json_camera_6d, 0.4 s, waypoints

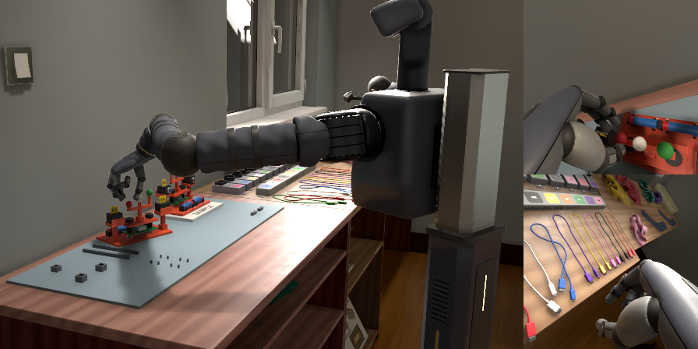R 373 -116 2199, 7 97 23, -9 -22 97, 13, tips 15 27 124, 15 66 126, 7 44 74, -10 40 66, -22 39 60. L -358 56 1701, -1 95 30, 100 3 -6, 22, tips 15 -28 124, 24 -66 125, 6 -66 125, -10 -41 63, -21 -39 57. Base. Camera 551, 2 -98 -21
{"right": {"position": [0.373, -0.116, 2.199], "rotation": [-0.993, 0.090, -0.072, -0.090, -0.222, 0.971], "gripper": 0.013, "thumb": [0.015, 0.027, 0.124], "index": [0.015, 0.066, 0.126], "middle": [0.007, 0.044, 0.074], "ring": [-0.010, 0.040, 0.066], "little": [-0.022, 0.039, 0.060]}, "left": {"position": [-0.358, 0.056, 1.701], "rotation": [0.064, -0.297, 0.953, 0.998, 0.030, -0.057], "gripper": 0.022, "thumb": [0.015, -0.028, 0.124], "index": [0.024, -0.066, 0.125], "middle": [0.006, -0.066, 0.125], "ring": [-0.010, -0.041, 0.063], "little": [-0.021, -0.039, 0.057]}, "base": [0.000, 0.000, 0.000]}

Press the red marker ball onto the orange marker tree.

{"right": {"position": [0.373, -0.116, 2.199], "rotation": [-0.993, 0.090, -0.072, -0.090, -0.222, 0.971], "gripper": 0.012, "thumb": [0.015, 0.027, 0.124], "index": [0.015, 0.066, 0.126], "middle": [0.006, 0.044, 0.074], "ring": [-0.010, 0.040, 0.066], "little": [-0.021, 0.039, 0.060]}, "left": {"position": [-0.357, 0.053, 1.701], "rotation": [0.051, -0.298, 0.953, 0.999, 0.023, -0.046], "gripper": 0.025, "thumb": [0.015, -0.024, 0.125], "index": [0.024, -0.070, 0.125], "middle": [0.006, -0.070, 0.125], "ring": [-0.010, -0.040, 0.066], "little": [-0.021, -0.039, 0.060]}, "base": [0.000, 0.000, 0.000]}
